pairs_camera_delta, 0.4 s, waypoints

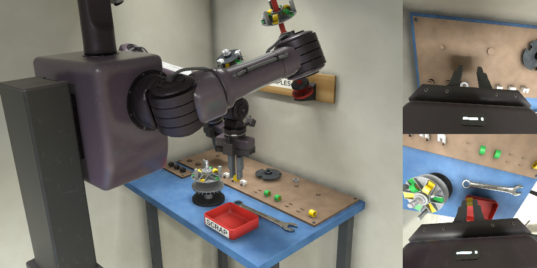R 106 123 1205, 5 95 31, 82 13 -55, 14. L 78 61 1562, 22 88 43, 62 22 -76, 34. Base. Camera 1472, -5 -95 -31

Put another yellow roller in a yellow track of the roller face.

R: position x=-87 y=-34 z=+39 rotation rx=-0.5 ry=-10.3 rz=-3.2 grip=-14 | L: position x=-1 y=+0 z=+1 rotation rx=+0.0 ry=+0.0 rz=-0.1 | base forward=+0 left=+0 turn_left=+0.0
